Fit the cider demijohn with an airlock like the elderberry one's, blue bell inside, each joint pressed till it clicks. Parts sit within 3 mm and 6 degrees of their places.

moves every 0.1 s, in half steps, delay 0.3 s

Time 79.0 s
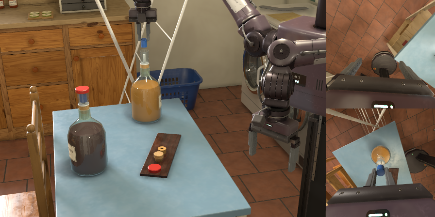C524 R477641730500600500600500491023e549569697 L569663521500600500430500571110e643580518

R504526500
R504514500
hold
hold
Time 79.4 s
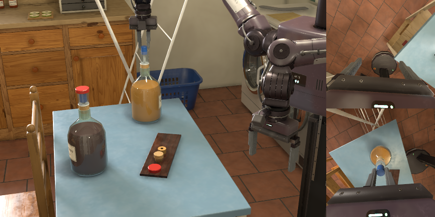C524 R477649730500600500600500491023e550572701 L569663521500600500430500571110e643580518

R503498501500500500515
hold
hold
hold
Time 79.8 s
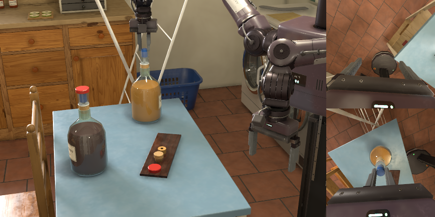C524 R477651730500600500600500491023e550573702 L569663521500600500430500571110e643580518

hold
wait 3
R505480493500500500528
R506466481
R509474450
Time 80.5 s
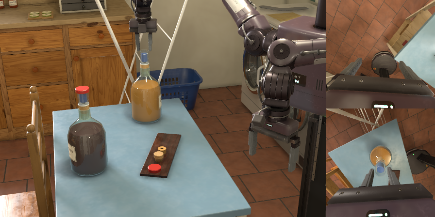C524 R477651730500600500600500491038e550573702 L569663521500600500430500571110e643580518

R512492418
R513508404
R512522402
R512530402
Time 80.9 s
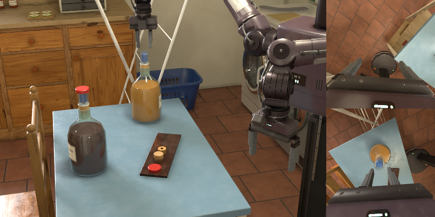C524 R477646724500600500600500491041e552570700 L569663521500600500430500571110e643580518

R512534402
R513536404e490514508
R513538404e481516503
R513540404e471520502
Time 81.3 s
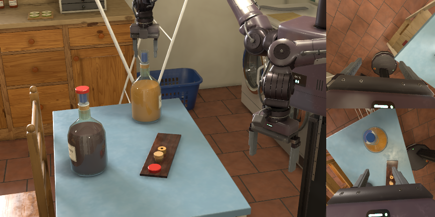C524 R480651703500600501600500491066e556570704 L569663521500600500430500571110e643580518

R512542405e465524499
R511544407e459526493
R514548408
R514548408
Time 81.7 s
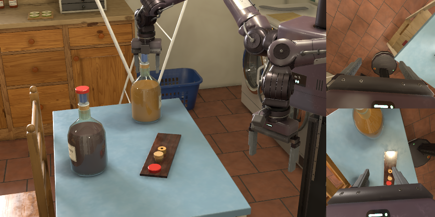C524 R482660681500600501600500491066e552574705 L569663521500600500430500571110e643580518

R513548411
R511552412
R512556414
R513558415
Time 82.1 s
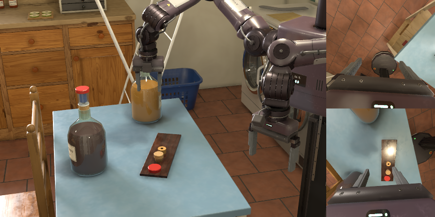C524 R484672658500600501600500491066e540582701 L569663521500600500430500571110e643580518

R511560416
R509564420
R509568424
R510574431
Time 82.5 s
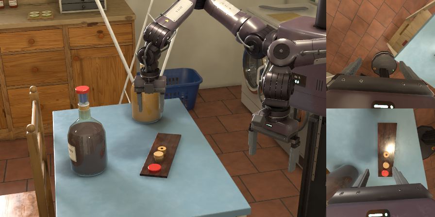C524 R486685638500600501600500490066e528586690 L569663521500600500430500571110e643580518

R509578438
R507582451
R506580465
R503564480
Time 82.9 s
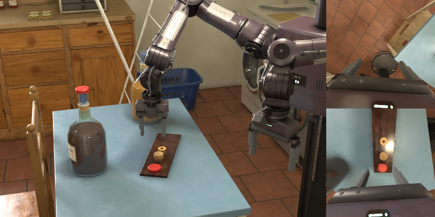C524 R488701622500600501600500490066e519591674 L569663521500600500430500571110e643580518

R502544492
R504520498
hold
hold
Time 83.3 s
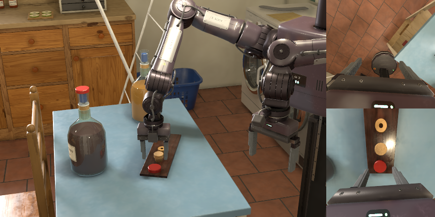C524 R489716615500600501600500490066e516596665 L569663521500600500430500571110e643580518

hold
hold
hold
R500498500
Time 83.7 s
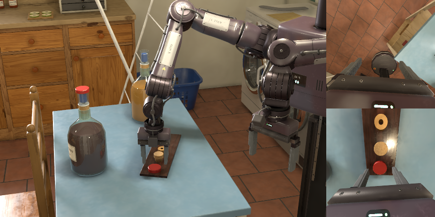C524 R489719615500600500600500490066e515598664 L569663521500600500430500571110e643580518

hold
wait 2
R501512502
R499528503
R499530503
